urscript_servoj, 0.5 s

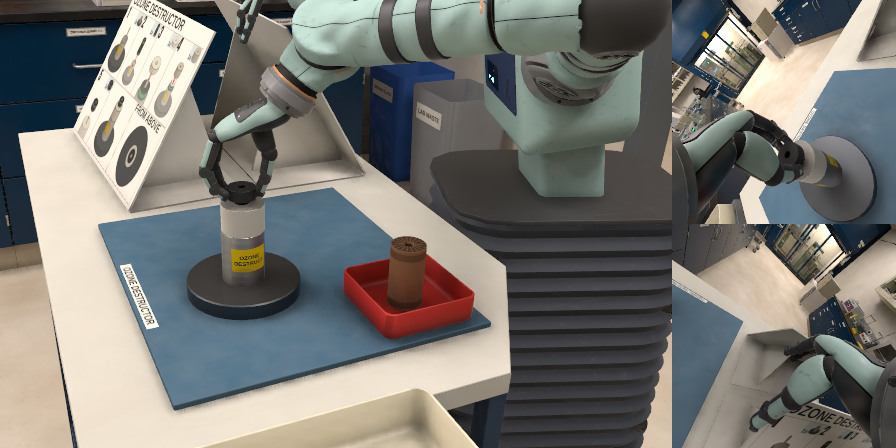R joints 132 41 -87 104 -122 96 -116, 469 31 1113, 0 0 -100, 100 0 0, 81, tips 13 -10 103, 18 89 104, 3 90 105. L joints 124 99 -117 118 -120 58 -142, 508 360 1006, 0 0 -100, -100 -6 0, 27, tips 12 -19 104, 18 -58 105, 3 -58 105. Torso joints 208. Base. Camera 456 1152 1341, -7 -90 -43, -100 6 3
servoj([2.3056, 0.7210, -1.5233, 1.8212, -2.1318, 1.6755, -2.0327]) # right
rq_move(0) # right
set_thumb([0.013, -0.010, 0.103]) # right
set_index([0.018, 0.089, 0.104]) # right
set_middle([0.003, 0.090, 0.105]) # right
servoj([2.1583, 1.7328, -2.0373, 2.0575, -2.1027, 1.0136, -2.4735]) # left
rq_move(170) # left
set_thumb([0.012, -0.019, 0.104]) # left
set_index([0.018, -0.058, 0.105]) # left
set_middle([0.003, -0.058, 0.105]) # left
set_torso([0.208])
set_base([0.000, 0.000, 0.0000])

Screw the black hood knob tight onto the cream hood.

servoj([2.1614, 1.7054, -2.0309, 2.0770, -2.2013, 1.1174, -2.3126]) # left
rq_move(151) # left
set_thumb([0.012, -0.015, 0.104]) # left
set_index([0.018, -0.061, 0.105]) # left
set_middle([0.003, -0.061, 0.106]) # left
set_base([0.000, 0.000, -0.0003])
